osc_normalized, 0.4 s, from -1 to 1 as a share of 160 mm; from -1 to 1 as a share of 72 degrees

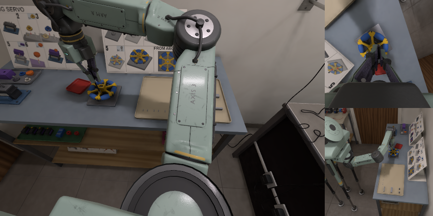R 589 370 139, 0 0 -100, -92 39 0, 4. Base. Camera 230 16 490, 60 13 -79, 21 -98 0

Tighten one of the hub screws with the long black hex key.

[-0.007, 0.010, -0.001, 0.000, -0.001, -0.307, 1.00, 0.000, 0.000, 0.000]
